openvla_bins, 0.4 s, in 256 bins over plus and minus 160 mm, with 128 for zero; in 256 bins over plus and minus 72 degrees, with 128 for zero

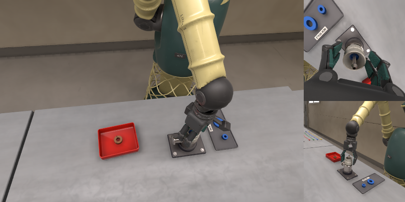R 145 115 587, -3 59 81, -73 54 -42, 76. Base. Camera 1498, 4 -58 -81

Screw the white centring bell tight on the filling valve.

129 111 105 128 123 120 254 128 128 128
